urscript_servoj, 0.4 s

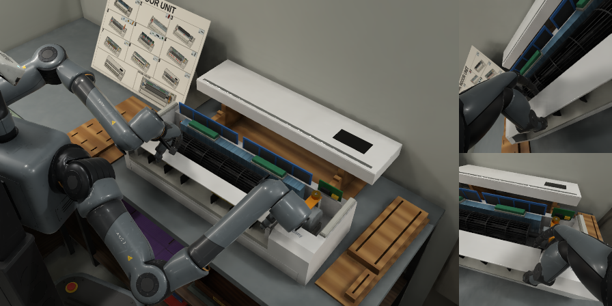R joints -35 51 69 102 91 -97 7, 245 -639 137, 3 48 -87, 91 -38 -17, 36, tips 17 9 124, 26 78 125, 6 45 63, -14 43 56. L joints 112 -2 -79 93 74 -100 104, 356 -257 143, 0 26 -97, -99 15 4, 34, tips 16 -12 124, 27 -80 125, 6 -45 64, -14 -42 57. Torso joints 553. Base. Camera -554 -849 1165, 66 28 -69, 39 -92 0
servoj([-0.6062, 0.8846, 1.2114, 1.7803, 1.5920, -1.6992, 0.1188]) # right
rq_move(160) # right
set_thumb([0.017, 0.009, 0.124]) # right
set_index([0.026, 0.078, 0.125]) # right
set_middle([0.006, 0.045, 0.063]) # right
set_ring([-0.014, 0.043, 0.056]) # right
servoj([1.9532, -0.0422, -1.3844, 1.6315, 1.2925, -1.7391, 1.8068]) # left
rq_move(164) # left
set_thumb([0.016, -0.012, 0.124]) # left
set_index([0.027, -0.080, 0.125]) # left
set_middle([0.006, -0.045, 0.064]) # left
set_ring([-0.014, -0.042, 0.057]) # left
set_torso([0.553])
set_base([0.000, 0.000, 0.0000])

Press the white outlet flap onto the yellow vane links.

servoj([-0.5980, 0.8172, 1.2365, 1.8206, 1.5886, -1.6570, 0.0724]) # right
rq_move(202) # right
set_thumb([0.020, 0.022, 0.123]) # right
set_index([0.025, 0.067, 0.123]) # right
set_ring([-0.013, 0.042, 0.057]) # right
servoj([1.9400, -0.0473, -1.4068, 1.6837, 1.2081, -1.7618, 1.8781]) # left
rq_move(204) # left
set_thumb([0.019, -0.024, 0.123]) # left
set_index([0.026, -0.068, 0.124]) # left
set_ring([-0.013, -0.043, 0.056]) # left
set_base([0.000, 0.000, 0.0003])
